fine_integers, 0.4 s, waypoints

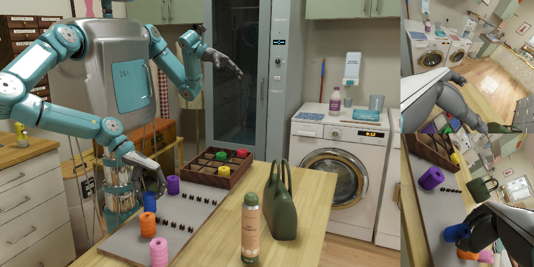R 400 -314 86, 18 -26 -95, 90 44 5, 34, tips 15 21 124, 21 71 125, 4 69 125. L 464 165 394, 67 -59 -45, -48 -81 35, 96, tips 15 12 123, 21 -106 124, 4 -106 125. Base. Camera 922 -1004 551, -43 85 -31, 90 44 -2
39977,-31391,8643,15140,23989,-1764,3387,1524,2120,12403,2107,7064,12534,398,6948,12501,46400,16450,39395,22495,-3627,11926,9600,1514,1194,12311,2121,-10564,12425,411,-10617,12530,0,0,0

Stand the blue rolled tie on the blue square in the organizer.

41404,-26843,13954,14599,24348,-1710,1856,1623,3376,12206,2079,6229,12354,411,6667,12402,46392,16481,39409,22494,-3627,11926,9600,1513,1192,12311,2121,-10561,12426,411,-10614,12531,-5,-8,-1
